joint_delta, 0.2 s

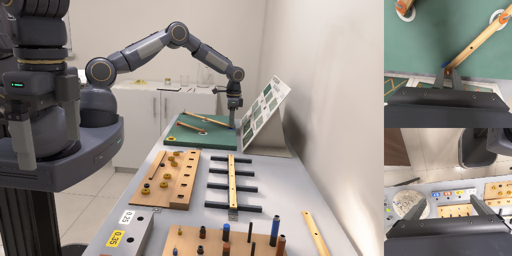R joints 16 -10 -15 113 -21 67 -25, 268 -420 255, 0 0 -100, 0 100 0, 110. L joints 24 54 -5 57 -16 61 -19, 568 466 55, 0 0 -100, -2 100 0, 17. Torso joints 530. Base. Camera 538 -801 430, -12 94 -31, 99 13 4

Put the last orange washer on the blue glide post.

L502505500501500494500483 B500500500
